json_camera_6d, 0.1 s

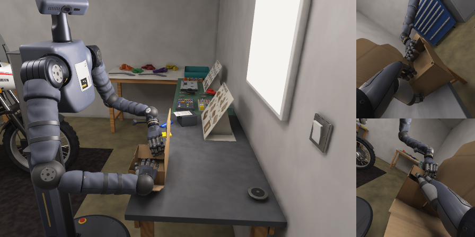R -158 281 1124, -15 64 76, 9 -75 65, 30, tips 55 104 74, 27 144 97, 4 154 102, -18 145 98, -39 122 86. L -115 173 1296, 24 97 9, 1 -10 100, 56, tips 15 -15 125, 21 -88 126, 4 -84 125, -12 -81 122, -27 -83 109. Base. Camera 1487, 2 -93 -37
{"right": {"position": [-0.158, 0.281, 1.124], "rotation": [-0.985, -0.162, -0.055, 0.087, -0.754, 0.652], "gripper": 0.030, "thumb": [0.055, 0.104, 0.074], "index": [0.027, 0.144, 0.097], "middle": [0.004, 0.154, 0.102], "ring": [-0.018, 0.145, 0.098], "little": [-0.039, 0.122, 0.086]}, "left": {"position": [-0.115, 0.173, 1.296], "rotation": [-0.972, 0.235, 0.029, 0.007, -0.096, 0.995], "gripper": 0.056, "thumb": [0.015, -0.015, 0.125], "index": [0.021, -0.088, 0.126], "middle": [0.004, -0.084, 0.125], "ring": [-0.012, -0.081, 0.122], "little": [-0.027, -0.083, 0.109]}, "base": [0.000, 0.000, 0.000]}

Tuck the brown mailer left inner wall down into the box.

{"right": {"position": [-0.159, 0.285, 1.126], "rotation": [-0.983, -0.172, -0.058, 0.093, -0.753, 0.651], "gripper": 0.031, "thumb": [0.058, 0.103, 0.074], "index": [0.027, 0.144, 0.097], "middle": [0.004, 0.153, 0.102], "ring": [-0.018, 0.145, 0.098], "little": [-0.040, 0.122, 0.087]}, "left": {"position": [-0.116, 0.178, 1.301], "rotation": [-0.988, 0.152, 0.041, 0.008, -0.208, 0.978], "gripper": 0.050, "thumb": [0.015, -0.019, 0.125], "index": [0.021, -0.084, 0.126], "middle": [0.004, -0.080, 0.125], "ring": [-0.012, -0.079, 0.122], "little": [-0.027, -0.081, 0.109]}, "base": [0.000, 0.000, 0.000]}
